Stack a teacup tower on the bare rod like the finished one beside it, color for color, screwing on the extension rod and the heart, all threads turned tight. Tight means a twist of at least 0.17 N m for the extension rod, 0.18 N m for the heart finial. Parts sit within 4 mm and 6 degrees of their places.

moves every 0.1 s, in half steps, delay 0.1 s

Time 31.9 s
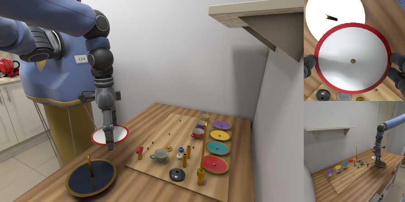C521 R457580380501600501477499597126t500422676i515570678m485570678e375461317

R439504429e390538485
R452504445e413532491
R468502460e438522495
R485500480
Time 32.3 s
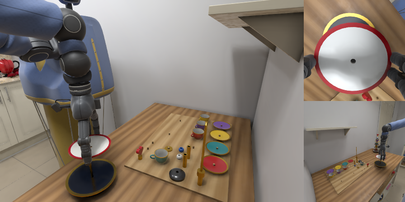C521 R446582367501600501477499597126t500422676i515570678m485570678e356467315

hold
hold
R500496503
hold
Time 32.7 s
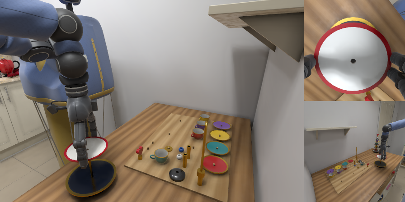C521 R445582366500600500477500597126t500422676i515570678m485570678e356468315

R500504503
R500510503
R500512503
R500510503
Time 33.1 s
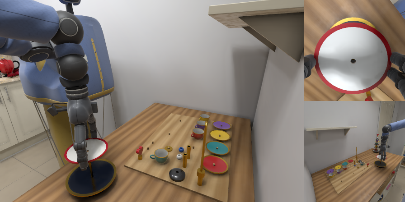C521 R445584366500600500477500597126t500422676i515570678m485570678e356469314

R500510503
R499512504
R499526504
R499540504
